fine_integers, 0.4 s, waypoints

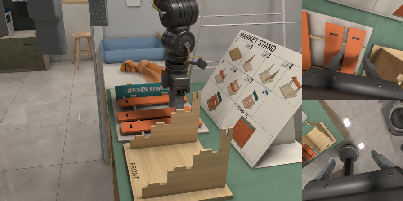R 481 -220 419, 0 0 -100, 0 -100 0, 110. L 547 306 71, 0 0 -100, 34 -94 0, 64. Camera 593 -494 473, -14 90 -42, 99 15 0
48078,-21989,41927,31416,1,-14,11000,54713,30642,7094,30905,5370,-1,6363

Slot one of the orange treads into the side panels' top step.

48038,-21988,41958,31414,-30,-6,11000,54694,30712,2996,30899,5381,39,6363
